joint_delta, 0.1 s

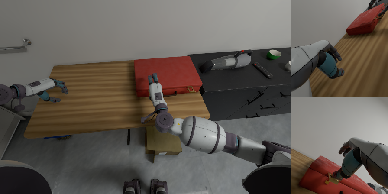R joints 31 40 -70 120 -60 -64 93, 578 -36 152, 82 10 -56, 56 6 83, 80, tips 21 8 154, 30 108 155, 6 109 155. L joints -53 83 36 114 93 -20 -22, 506 480 153, 17 -10 -98, -86 47 -20, 35, tips 21 -30 153, 30 -85 155, 6 -86 154. Torso joints 560. Base. Head 0 56. Camera 111 0 728, 56 0 -83, 0 -100 0

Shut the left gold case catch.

R494499496490488500512499t500500500i500500500m500500500 L500500499500500500500501t500500500i501500500m500500500 B500500500
